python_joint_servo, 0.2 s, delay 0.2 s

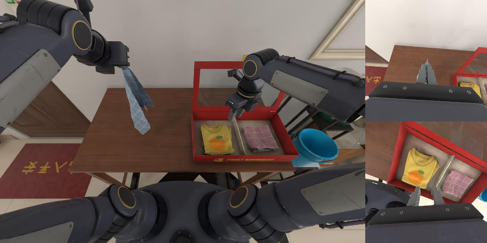R joints 38 11 59 103 -28 80 -2, 381 -209 218, 0 -1 -100, 49 -87 0, 30. L joints 36 -15 51 97 -19 53 15, 451 199 399, 71 0 -71, -1 -100 -1, 2. Torso joints 426. Base. Head 0 54. Camera 44 0 650, 58 0 -81, 0 -100 0
right.servo_j([0.665, 0.186, 1.024, 1.805, -0.497, 1.400, -0.027])
right.gripper.move(0.030)
left.servo_j([0.636, -0.263, 0.885, 1.701, -0.329, 0.922, 0.260])
left.gripper.move(0.002)
torso.move(0.426)
base.move(0.000, 0.000, 0.000)
head.move(0.001, 0.948)

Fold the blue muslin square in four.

left.servo_j([0.636, -0.263, 0.886, 1.701, -0.329, 0.922, 0.261])
left.gripper.move(0.000)
head.move(0.003, 0.948)
